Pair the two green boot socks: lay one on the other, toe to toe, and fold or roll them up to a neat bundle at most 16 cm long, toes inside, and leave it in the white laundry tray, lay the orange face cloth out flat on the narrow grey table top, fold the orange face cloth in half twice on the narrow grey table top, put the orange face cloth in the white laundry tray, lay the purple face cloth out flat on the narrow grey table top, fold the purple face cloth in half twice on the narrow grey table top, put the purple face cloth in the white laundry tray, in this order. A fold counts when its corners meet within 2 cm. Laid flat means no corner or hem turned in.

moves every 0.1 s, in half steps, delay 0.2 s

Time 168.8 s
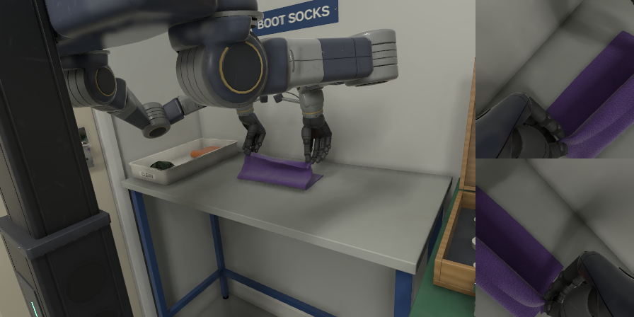C517 R548575480476589461545546576000t514537625i520550625m505548626r487547622l473549609e561503400 L505574514466589468435454439001t516465626i522448626m503449626r487453622l472451609e428534494

R518540516492500505500 L512544522496500507500
R512542508 L506544513499500504500
R507542504498500499500 L502542508501500503500
R504528501498502499500 L501528503
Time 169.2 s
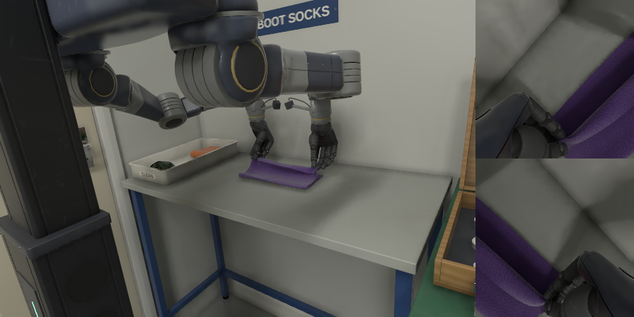C517 R552583486470582451542557571000t514537625i520550625m505548626r487547622l473549609e550510414 L509583520459582461440443444001t516465626i522448626m503449626r487453622l472451609e442528493

L497510501
hold
hold
R501496498505500496500 L498498499505500496500
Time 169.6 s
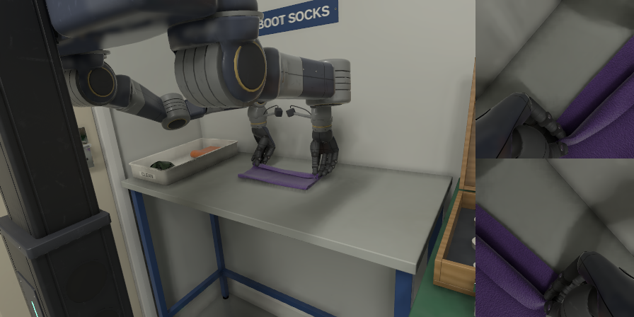C517 R553588486470582451542558570000t514537625i520550625m505548626r487547622l473549609e546514417 L510588521458582461440443444001t516465626i522448626m503449626r487453622l472451609e445529491

R502496501509500494500t503514495i500495498m500500498r500505501l498505501 L501496503507502493500t500483494i498506497m501502498r500495501l499495501
R502494501512500493500t502497499i501511501m499512499r499517501l497516502 L501494503508500491500t499500498i499491500m500488500r499482502l498487502
R503494499512500493500t501483500i501522500m499521500r499528501l500523501 L501496503509500489500t499515499i499479500m501479500r500474500l499476501
R503494499512500493500t500478500i500521500m500523500r500519499l501522499e517490485 L501496503509500489500t499520499r500480500l502476499
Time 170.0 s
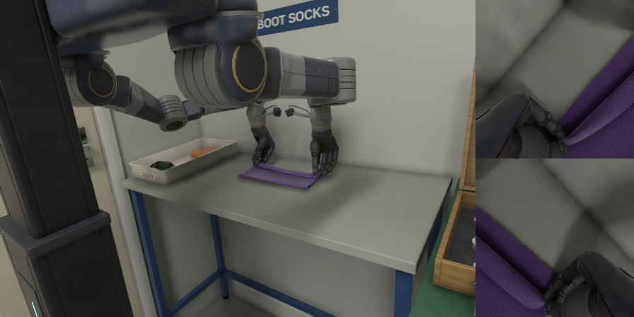C517 R553588487473585455544553572000t514538624i521552626m504550626r487550623l472552610e548513415 L510587522461585464438447442002t516464626i521446626m503448626r487450622l471448610e443530492

R501494503512500493500i500516499m500517500r501508498l502511498 L502494501508500491500i500484499m501485500r501491499
R501494503512500493500t500493500r501505499l501507498 L502494501508500491500i500493499m500493499r501494499
R502496501512500493500i500504499 L502496501509500489500t500502500i500496499
R502496501512500493500i500501500l500503500 L502496501509500489500i500499500
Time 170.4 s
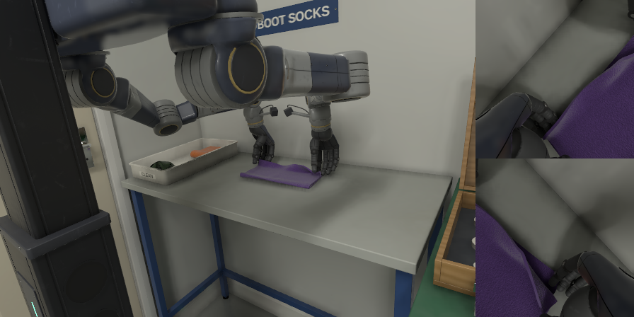C517 R555587488477590462547544577042t515518624i521574625m504575625r487572622l472575610e553511410 L511587523468590470434456439042t515482624i521425626m504426626r487427622l473422610e438533492

R502496501512500493500 L500496500508500491500
R502494501512500493500 L501494503508500491500i500501500e483504504
R503494502513500492500 L503496502509500489500
R508496510519500489500 L508496510515500484500
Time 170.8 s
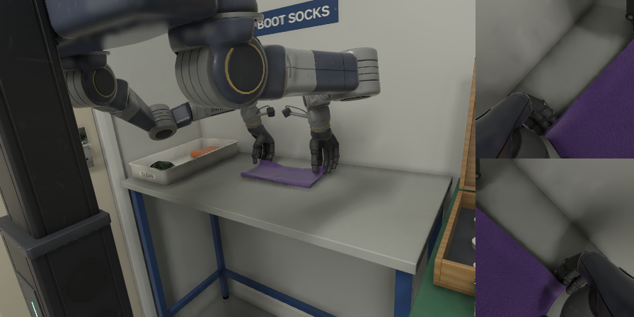C517 R555587489482594471549534580045t515517624i521577625m504577625r487576622l472579609e556510406 L512586524475594477431466436045t515483624i521423625m504424625r488423621l473421609e433536492

R513494516526500486500 L512494518520502477500
R515482517529494485500e515490481 L514480519522512474500
R513468513529488485500 L510468514519524474500
R506456494522480488500 L499460504513538480500
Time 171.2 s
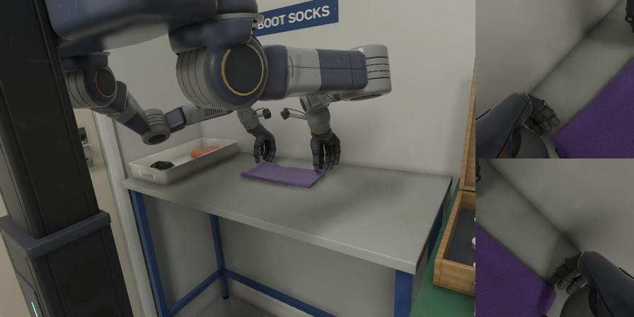C517 R558586493491599486551516585045t515517624i521576625m504577625r487576622l472579609e559510402 L515585528488599489426484434044t515483624i521424625m504424625r488423621l473421609e428539492

R502452471514472493500 L490458493509550487500
R503462447507468497500 L479470484504556491500e466494504
R505476429502466501500 L471486479500556493500e469496504
R506484421500466500500 L465496477499556494500
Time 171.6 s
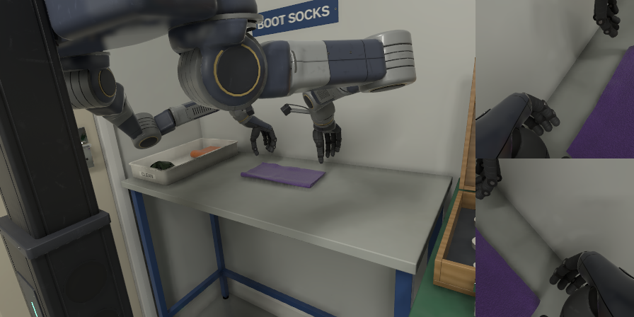C517 R560576491500600500535500594045t515517624i521576625m504577625r487577622l472579609e565506392 L515577529500600500408500461044t515483624i521424625m504424625r488423621l473421609e420541492

R505486415500468500500e518496414 L464500474499558494500
R506486413499468502500e512496415 L464498474498558496500
R506486413499466502500 L463498476499556497500
R505486415499466502500 L465500477501556496500
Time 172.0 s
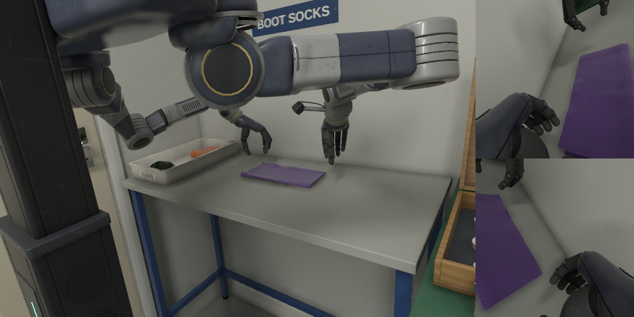C517 R562572473501600501511499599045t515517624i521576625m504577625r487577622l472579609e570504373 L508576524504600499400504503044t515483624i521424625m504424625r488423621l473421609e413541491

R506484418499466502500 L466498478499556494500
R504490428499472502500 L471500479498548496500
R502492446499478502500 L478500483499536497500
R501494469e496502481 L487500491500520500500
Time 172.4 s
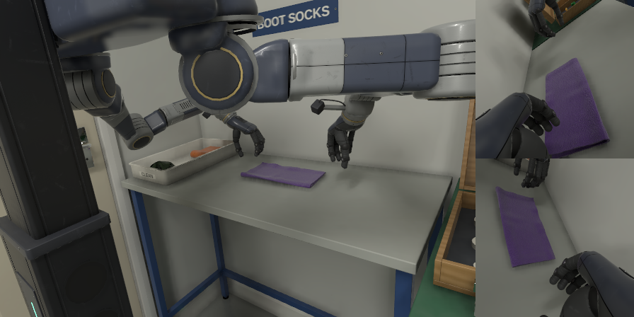C517 R564570455500600501485499599045t515517624i521576625m504577625r487577622l472579609e571506354 L500576519507600496411508544044t515483624i521424625m504424625r488423621l473421609e413541492

hold
R498500499
hold
L501502498
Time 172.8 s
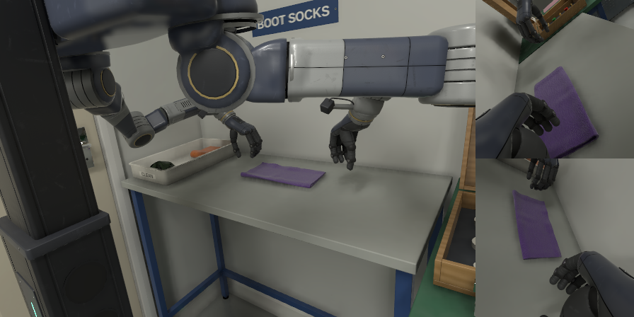C517 R564569450500600500478499598045t515517624i521576625m504577625r487577622l472579609e569507347 L498576517507600495417509555044t515483624i521424625m504424625r488423621l473421609e414540493

L513518499500502500500
L526538500499506497500
L528546501499508497500
L523546501498506499500
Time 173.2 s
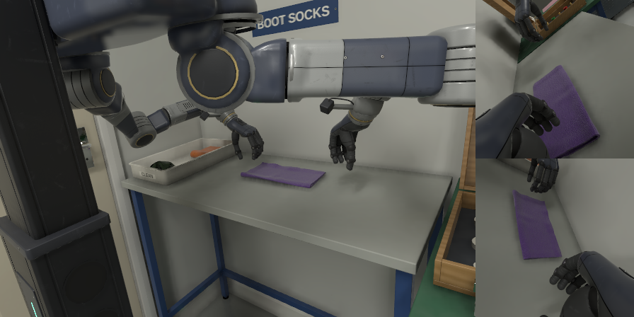C517 R564569450500600500479500598045t515517624i521576625m504577625r487577622l472579609e569507348 L501579517507600495418509556044t515483624i521424625m504424625r488423621l473421609e415540493

L512542500e523498498
L503536499
L498520499
hold
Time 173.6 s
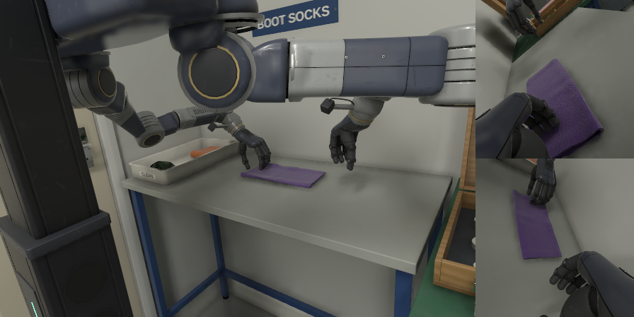C517 R564569450499600500479500598045t515517624i521576625m504577625r487577622l472579609e569507348 L505589518508599494420510559044t515483624i521424625m504424625r488423621l473421609e422541492

R500500500500498500500 Lt500499500
hold
hold
Lt499496500i500504500m500504500r500504500l500503500
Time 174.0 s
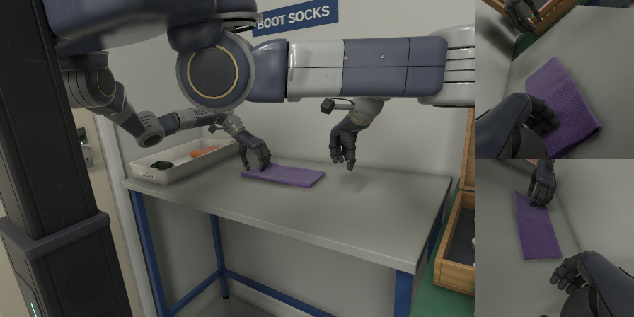C517 R564569449500600500478500597045t515517624i521576625m504577625r487577622l472579609e569508348 L505590518508600494420510559044t515483624i521424625m504424625r488423621l473421609e423541492

Lt499495500r500505500l500504500
Li500504500m500504500r500505500l500504500
Li500504500m500504500r500505500l500504500
Lt500495500i500504500m500504500r500505500l500504500
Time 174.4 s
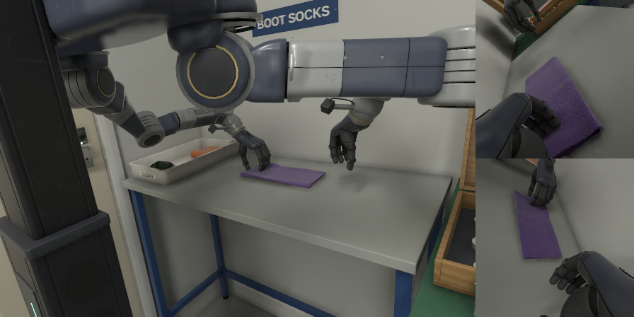C517 R564569449499600500478500597045t515517624i521576625m504577625r487577622l472579609e569508348 L505590518508600494420510559040t515482624i521427625m504427625r488427621l473425609e423541492

Li500505500m500504500r500505500l500505500
Lt500495500i500505500m500504500r500505500l500505500
Lt500494500i500505500m500504500r500505500l500505500
Li500505500m500504501r500505500l500505500
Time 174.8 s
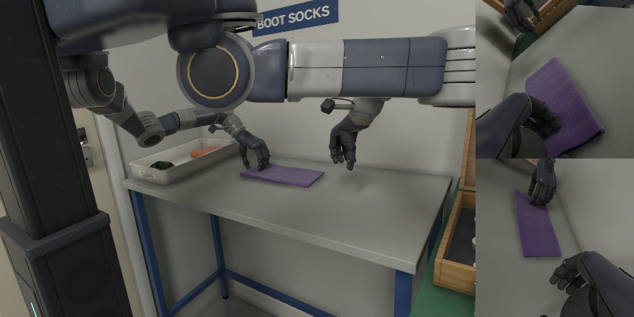C517 R564569449499600500478500597045t515517624i521576625m504577625r487577622l472579609e569508348 L505590518508600494420510559034t515480625i521431625m504431625r488433622l473430609e423541492

Lt500494500i500505500m500504501r500505500l500505500
Lt500494500i500506500m500505500r500505500l500505500
Lt500493500i500506500m500506500r500505500l500505500
Lt500493500i500507500m500505500r500505500l500505500
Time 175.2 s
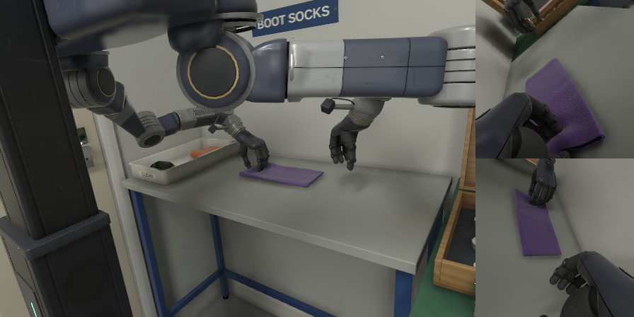C517 R564569449499600500478500597045t515517624i521576625m504577625r487577622l472579609e569508348 L505590518508599494420510559024t515475625i521436626m504436626r488439622l472437609e423541492

Lt500493500i500507500m500505500r500505500l500506500
Lt500493499i500508499m500505500r500505500l500506500
Lt500492499i500503499m500505500r500505500l500506500
Lt500492499m500506500r500506500l500506500
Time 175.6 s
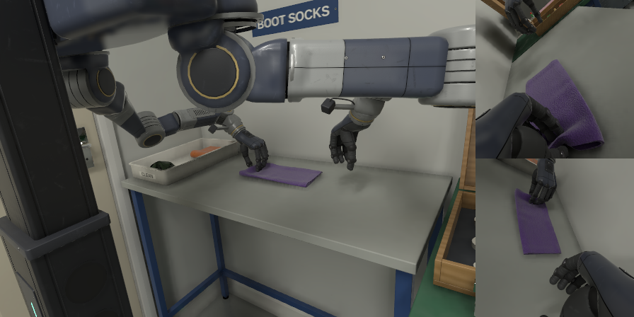C517 R564569449499600500478500597045t515517624i521576625m504577625r487577622l472579609e569508348 L506590518509599494420511559012t515469625i521442627m504442625r488445622l472444609e423541492

Lt500497499m500506499r500505500
Lt501493498i500506499m500502499r500502499l501501500
Lt502486496i500510498m500503498
Lt503479493i499512496m500505497
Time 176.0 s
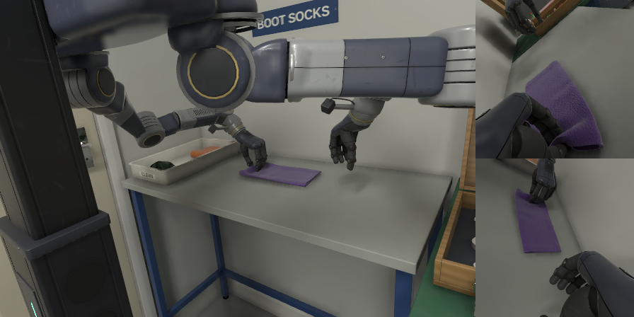C517 R564569449499600500478500597045t515517624i521576625m504577625r487577622l472579609e569508348 L506590518509599494420511559008t514467625i521443626m504445626r488451622l472450610e423541492

Lt503479493i499512495
Lr500501500
hold
L494506498
L499488494
L505468492
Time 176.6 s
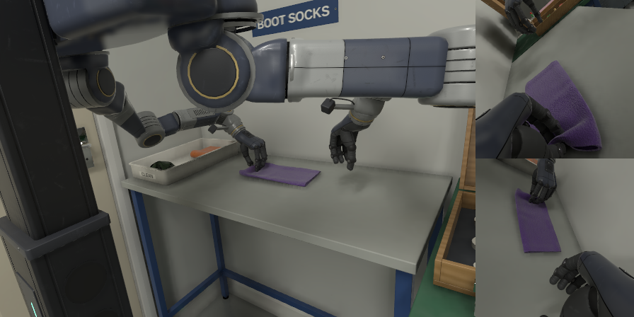C517 R564569449499600500478500597045t515517624i521576625m504577625r487577622l472579609e569508348 L506590518509599494420511559004t514464625i521445626m504445625r488451622l473449610e423541492

L509456489
R497498498 L509458489
L504474493
L501490496
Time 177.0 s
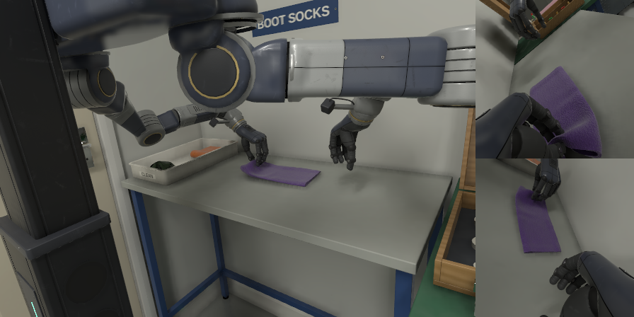C517 R564569450499600500478500597045t515517624i521576625m504577625r487577622l472579609e569508348 L507583516508599494420510559004t514463625i521445626m504445625r488452622l473449610e423540492

hold
hold
L511482490502500501500
L526464479506500506500
L543458466510500511500
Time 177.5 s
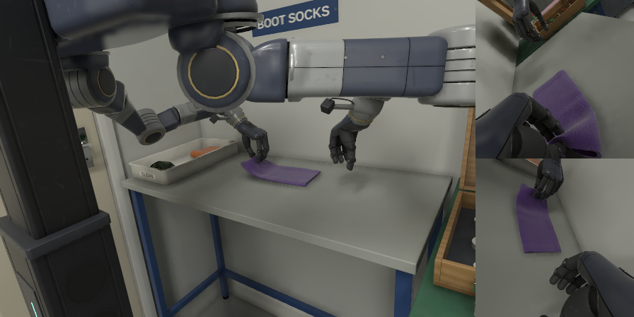C517 R564569450499600500478500597045t515517624i521576625m504577625r487577622l472579609e569508348 L508581516508599494420510559004t514463625i521445626m504445625r488452622l473449610e423539493

L558460454510500514500e548462510
L567468448511500517500e563456505
L574480445512498518500e576458497
L573496447513498516500
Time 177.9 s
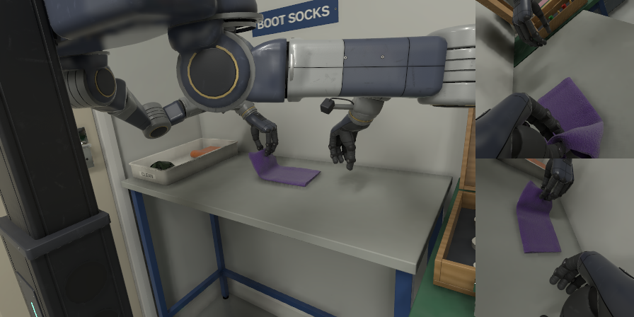C517 R564569450500600500478500597045t515517624i521576625m504577625r487577622l472579609e569508348 L517573509500600500419501559003t514463625i521445626m504445625r488452622l473449610e430533495

L569510449513500516500
L562522452513500516500
L554530457511498512500
L540536468509498508500
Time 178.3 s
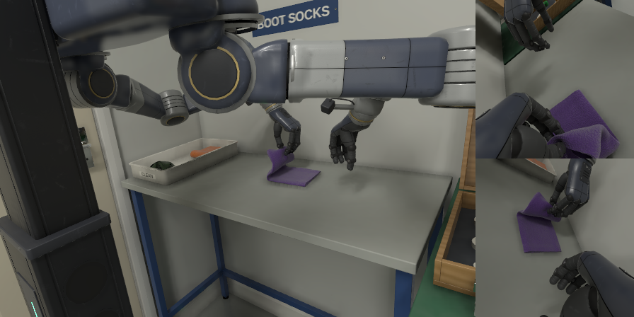C517 R564569450499600500478500597045t515517624i521576625m504577625r487577622l472579609e569508348 L533572498487599509420484558003t514463625i521445626m504445625r488452622l473449610e447525492

L525540480506500506500
L514540485l500501500
L509536489502500501500
L503520495
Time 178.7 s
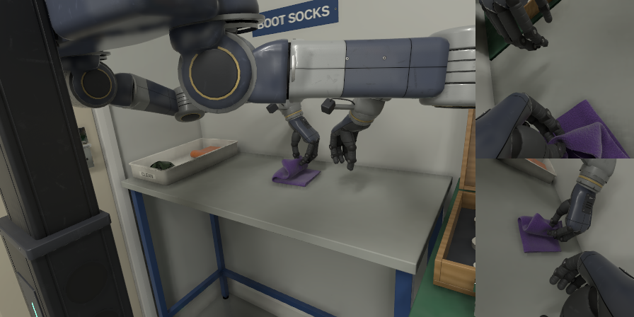C517 R564569449499600500478500597045t515517624i521576625m504577625r487577622l472579609e569508348 L543580491478596515421473556003t514463625i521445626m504446625r488452622l473449610e460524484

hold
hold
hold
hold
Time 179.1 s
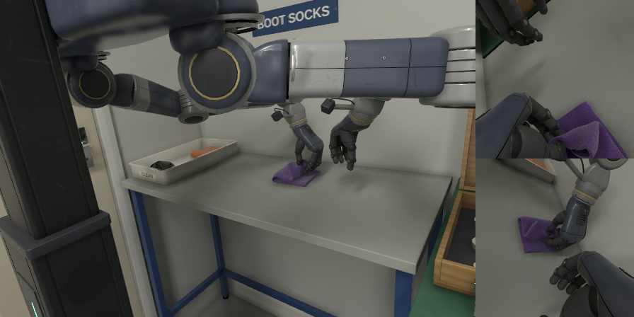C517 R564569449499600500478500597045t515517624i521576625m504577625r487577622l472579609e569508348 L545585490478596516422472556003t514463625i521445626m504446625r488452622l473450610e463525482

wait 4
L479484510
L464468522e471492529
L454456530e463486535
L452452531
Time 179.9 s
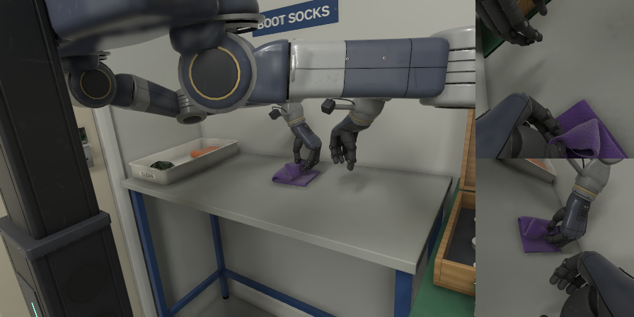C517 R564569449499600500478500597045t515517624i521576625m504577625r487577622l472579609e569508348 L542583492478596516422472556003t514463625i521445626m504446625r488452622l473450610e461525483

L459456526
L473466516
L501494496
L525522480
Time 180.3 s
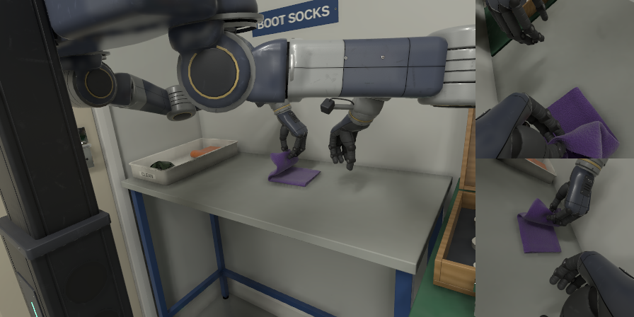C517 R564569450499600500478500597045t515517624i521576625m504577625r487577622l472579609e569508348 L533573498478596516421473556003t514463625i521445626m504446625r488452622l473450610e452523490

L527538477
L519542481
L513542487
L508536491
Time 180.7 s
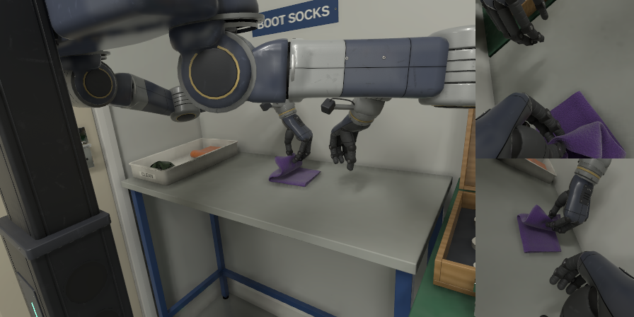C517 R564569449499600500478500597045t515517624i521576625m504577625r487577622l472579609e569508348 L538579494477596516422473556003t514463625i521445626m504446625r488452622l473450610e455524488

L502520497
L499506497
hold
hold
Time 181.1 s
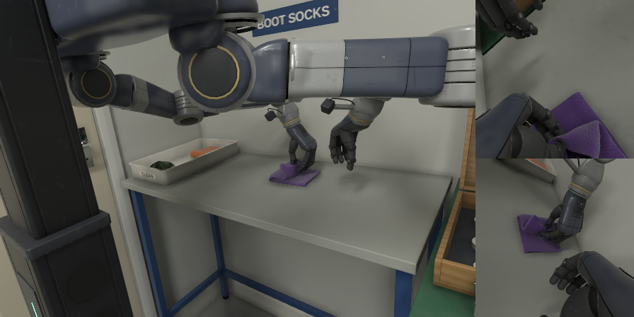C517 R564569450499600500478500597045t515517624i521576625m504577625r487577622l472579609e569508348 L540585493478596516422473556003t514463625i521446626m504446625r488452622l473450610e458526485

L498498499498500499500i499510496l500499500
L501498498498500496500t502492497i500502499m500497500r499492501l498493501
L503498495497500493500t501510500i500485501m500485501r499479502l497478502
L502498494496500495500t501523500i500477500m500481500r499469501l500474501
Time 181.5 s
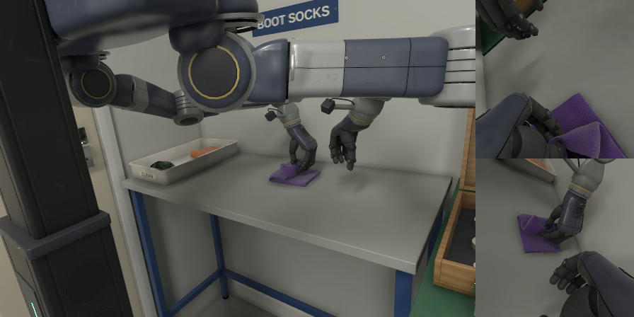C517 R564569450499600500478500597045t515517624i521576625m504577625r487577622l472579609e569508348 L540585493478596515421473556003t514463625i521445626m504445625r488451622l473450610e458526485

L503498495496500495500t501526500i499479499m500479500r501479499l501480499
L503498495497500493500t500517500i500486499l502487498
L503498495497500493500t500506500r501495499l501492498
L502498494496500495500t500501500i500498500
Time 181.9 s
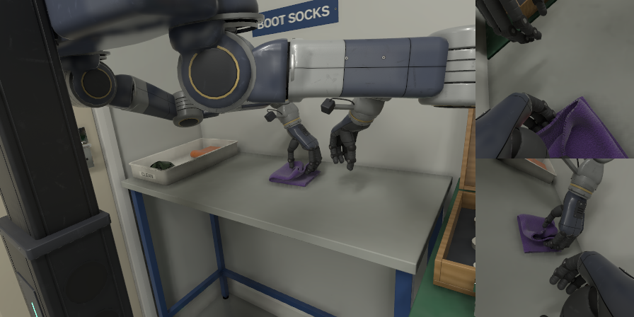C517 R564569450499600500478500597045t515517624i521576625m504577625r487577622l472579609e569508348 L542585492482598513420478557048t515485624i521423625m504423625r487422622l472423611e458527485

L502498494496500495500t500499500
L503496495494500494500
L503496495494500494500
L502498497496500495500
